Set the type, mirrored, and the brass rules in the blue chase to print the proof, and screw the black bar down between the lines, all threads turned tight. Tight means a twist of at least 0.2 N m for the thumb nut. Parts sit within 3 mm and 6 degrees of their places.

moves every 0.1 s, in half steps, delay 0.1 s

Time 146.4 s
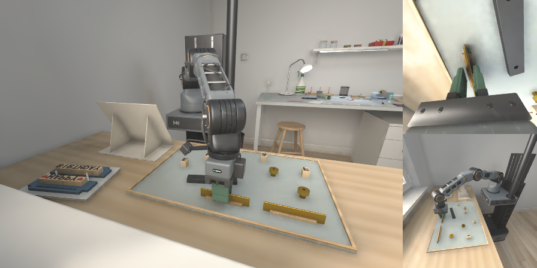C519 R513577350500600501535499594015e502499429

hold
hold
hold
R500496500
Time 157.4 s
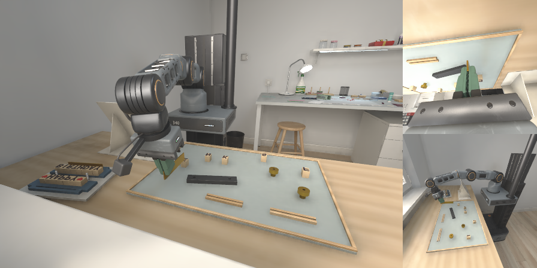C519 R475562359508595531401504515002e481505427

R396500503500412503500
R394500500500412503500
R391502502500412503500
R390500505497414502500
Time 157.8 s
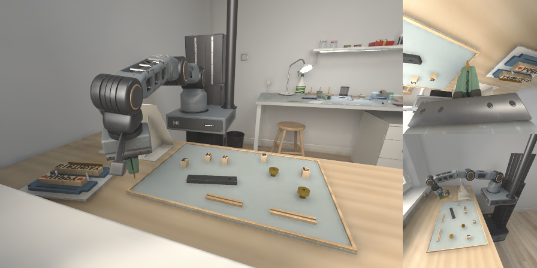C519 R453562360487595528413503451002e475502429

R385500504497414502500
R388500502498422501500
R396502499498432501500
R409506497498446501500
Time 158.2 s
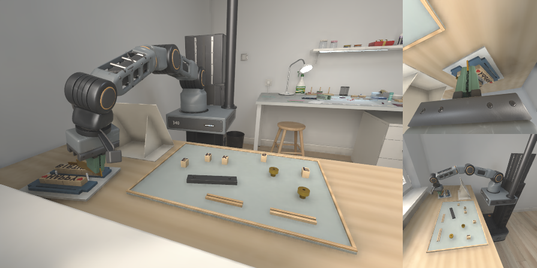C519 R428562361474596514457502410002e466495433

R428516495498460501500
R447526494498470501500
R472528495500482500500
R492526499
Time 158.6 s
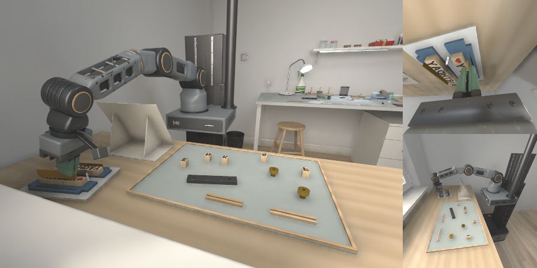C519 R414566360472596505484501401002e460500433

R499520498
R499510498498500501500
hold
hold
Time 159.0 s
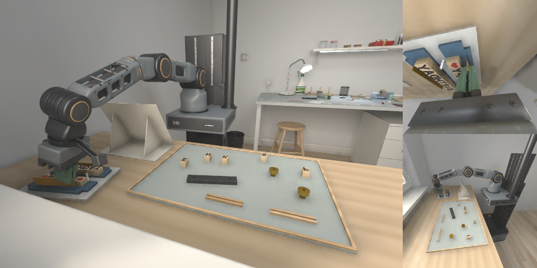C519 R414570360472596505486500401002e460502433

hold
R501500502
R502500503500498500500
R501504502
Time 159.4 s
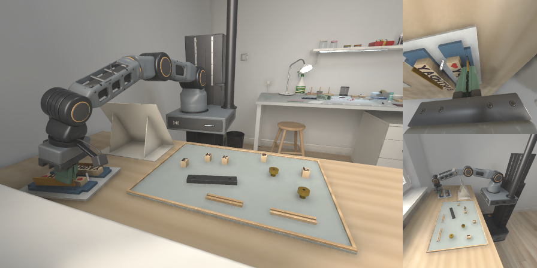C519 R414570360472596504486500401002e460501433

R498510501
R497512500
R497508500
R498508501500500503500
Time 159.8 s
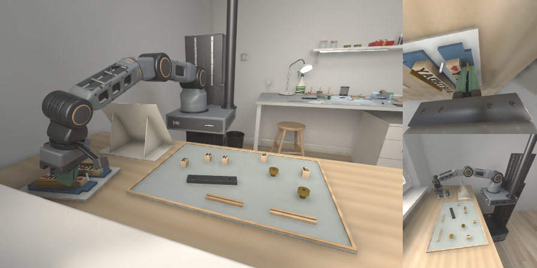C519 R413572360472596504486500401002e460502433

R500510500502500506500
R500508500500500507500
R500508500500500507500
R500504500
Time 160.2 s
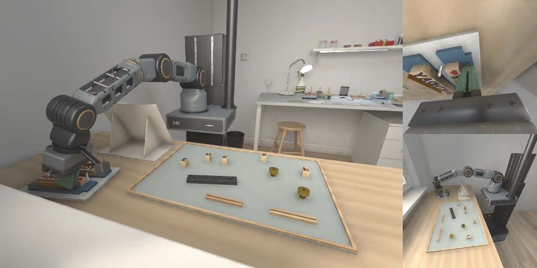C519 R414574360467594504487500401002e461502433

R500502500
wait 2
R500500500500500500510
R500500500500500500506
R500488500
R501468502
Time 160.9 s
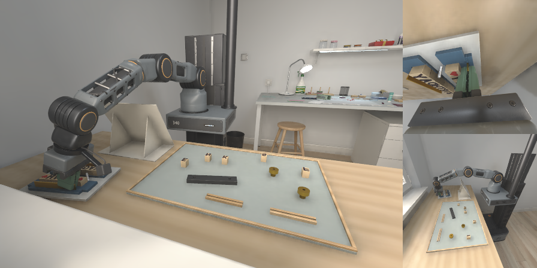C519 R414574360466594505486500401002e461502433

R521454505500500497538
R557456508501500494500
R591468511499498491500
R611484514497498490500
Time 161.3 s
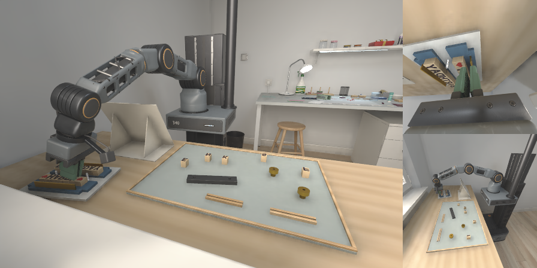C519 R422565361469595504487500401006e466488435

R621496514499500488500
R625502513499500486500
R627502515498498484500
R626502518500498483500
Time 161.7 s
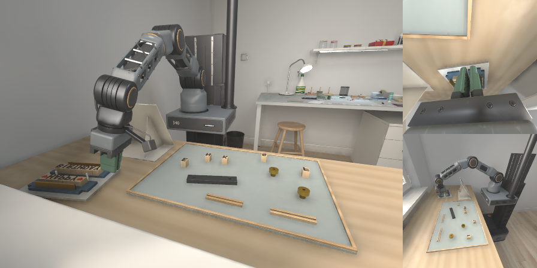C519 R449564364478597503488500401006e477476437

R627500515500498483500
R624500514498498484500
R621500514499498486500
R621502514499498486500
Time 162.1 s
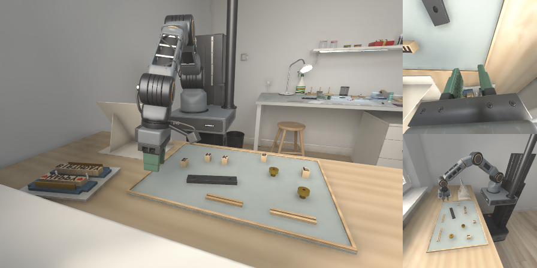C519 R476564368489599501489500401040e488471440

R615502513499498486500
R603502512499500488500
R584510511500500493500
R563520506501500494500
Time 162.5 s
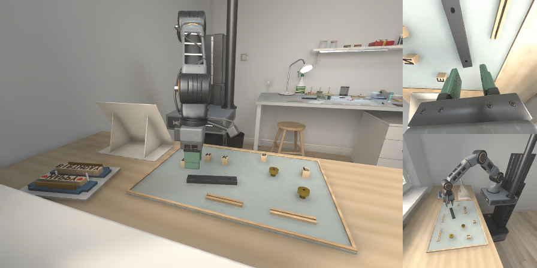C519 R500565370497600501490500400040e497469441

R542526504501500494500
R521526502
R506522501
hold
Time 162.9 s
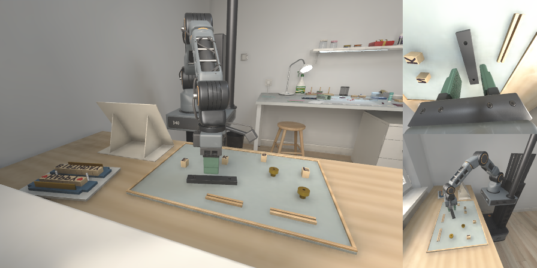C519 R508570371500600501490501400040e499471440

hold
hold
hold
R500518500
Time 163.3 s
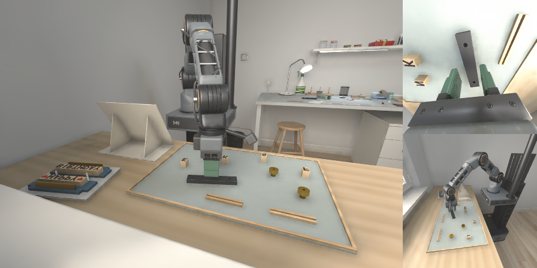C519 R508571371500600501490501400040e499472439

R500534500497500500500
R499532498
R500518500
R500508500
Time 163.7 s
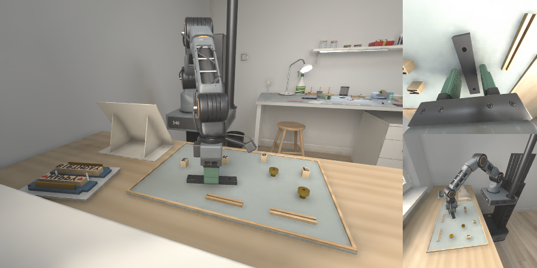C519 R508577371500600500490500400040e499475438

R500502500500498500460
hold
R500500500
hold
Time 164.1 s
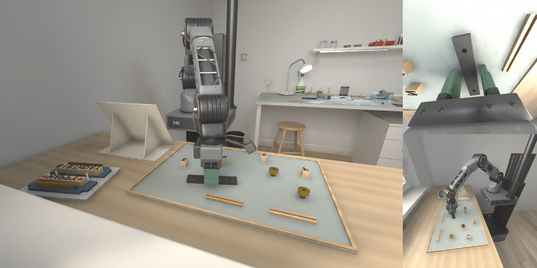C519 R508577371500600500491500400035e499475437

hold
hold
R500496500
R500478500
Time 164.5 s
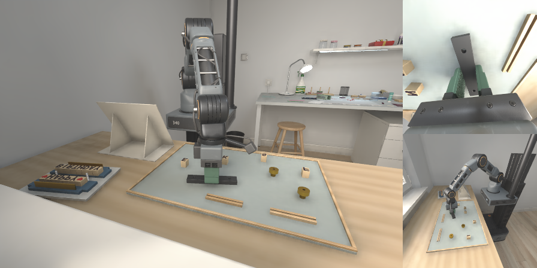C519 R508577371500600500491500400025e499475437

R496456501
R477436502
R452430502500502500500
R418452502
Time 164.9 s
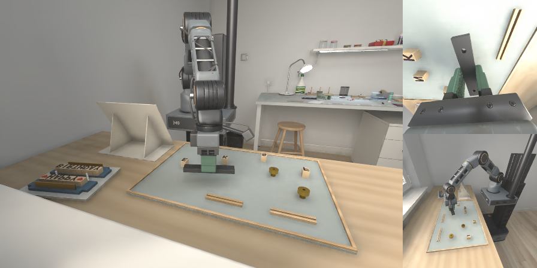C519 R503565371500600499491499400025e496468442

R392480504503502500500
R380496505
R379498503
R377498504500502500500
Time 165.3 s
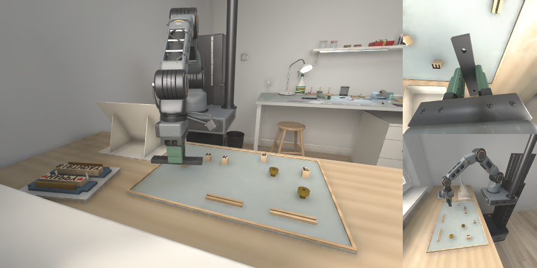C519 R481562372501600501490501401025e487466443

R377500504
R377500504500502503500
R377500504500502503500
R377500504
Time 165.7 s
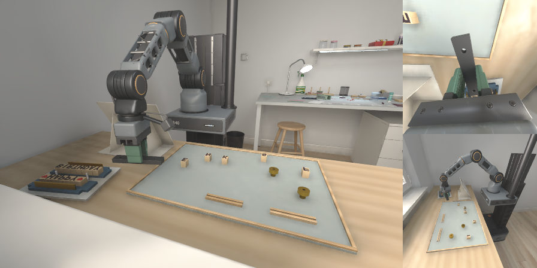C519 R450562373501600500488500401025e472469443

R377500504500502500500
R382500504
R386500503
R396502503498502501500
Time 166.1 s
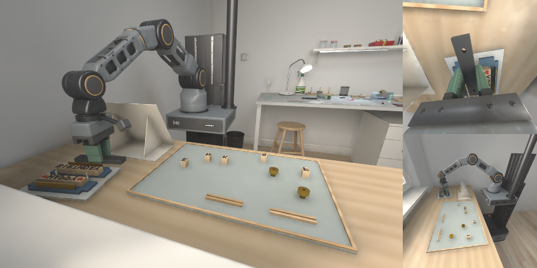C519 R424562375501600500487501401025e459477443

R410506501
R430516501501502502500
R450526502
R473528500
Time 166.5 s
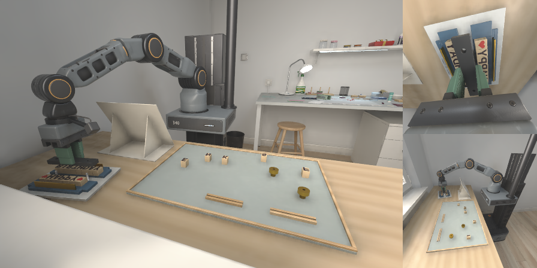C519 R408566375501600501486501401025e451488442

R490526500
R500518500
R500510500
hold
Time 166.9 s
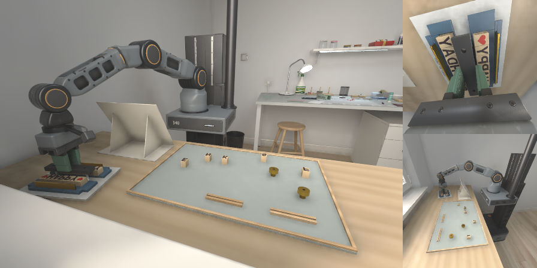C519 R406570375500600501486501401025e450491442

hold
hold
R502502499499500498500
R502506499
R500508500
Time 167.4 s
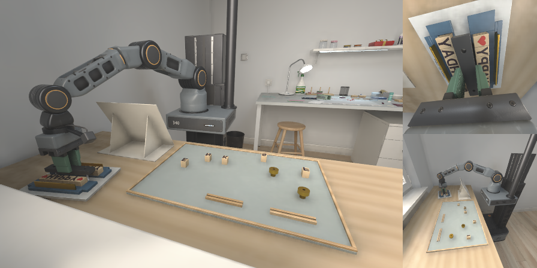C519 R407571375501600500486500401025e450492442

R500506500
R500508500
R500508500
hold
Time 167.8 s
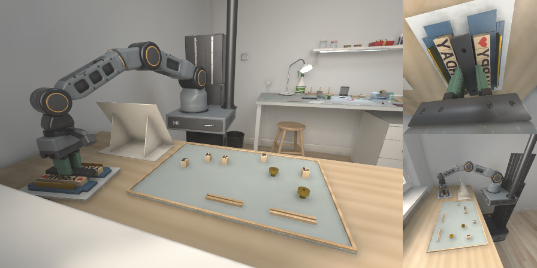C519 R407572375501600500486500401025e449492441

hold
hold
R500500500500500500510
R500500500500500500509
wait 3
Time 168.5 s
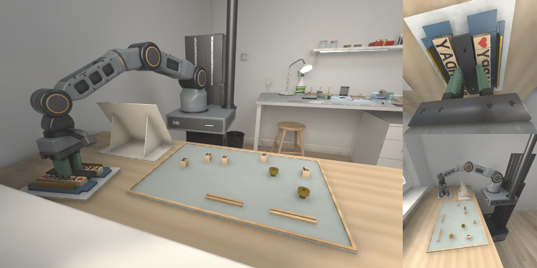C519 R407573375501600500486500401035e449493441

hold
R503490500
R508470501
R530460501500500500507
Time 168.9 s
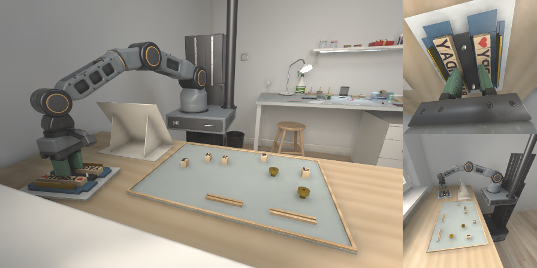C519 R407571375501600500486500401034e450490442

R566466502
R596478503
R611490504
R618496504500498500500
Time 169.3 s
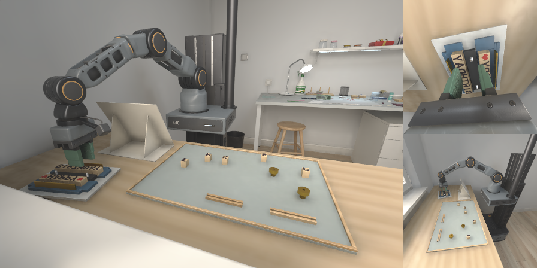C519 R423565375501600500486500401040e460476443

R620498502
R621500504
R620500505
R621500504502498499500
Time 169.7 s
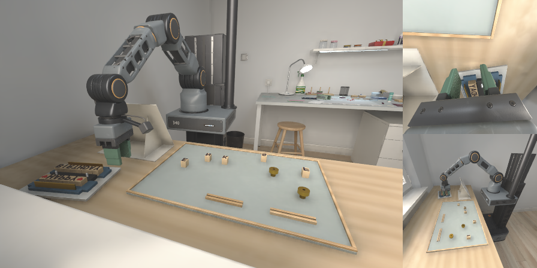C519 R450564376500600500487500401041e473468444

R620500502
R617500502
R620500502
R621500504500498500500
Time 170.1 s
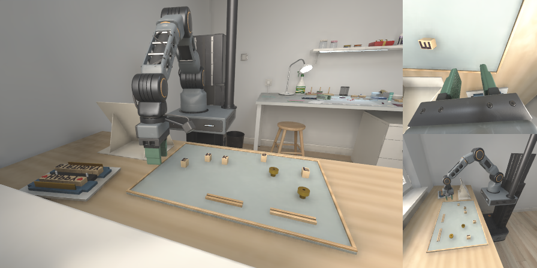C519 R476564377500600500487500401041e486464445

R621500504
R620500502
R622500501
R618500504500498497500
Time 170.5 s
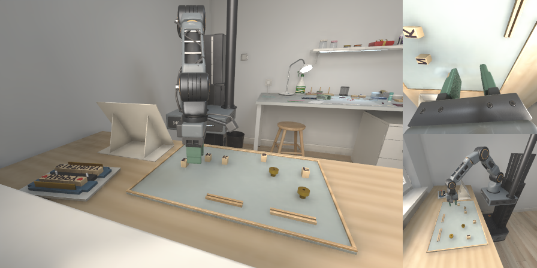C519 R500564377500600500488500401041e495464445

R621500504
R620500502500498500500
R617500502
R606502503
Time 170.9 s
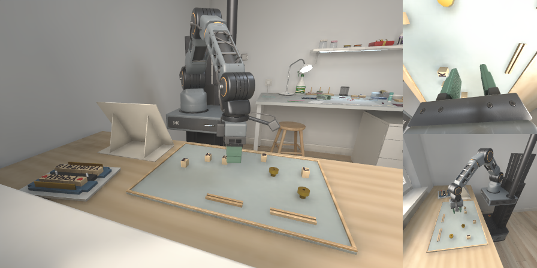C519 R530564378499600500490500401041e511468445

R596502503
R581510503
R563518502
R540526501
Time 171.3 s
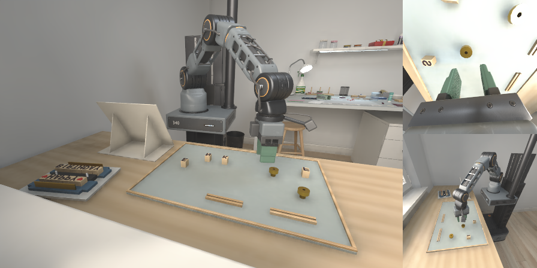C519 R548565378499600501490500401041e518473444

R517528500
R504520499
R500508500
hold
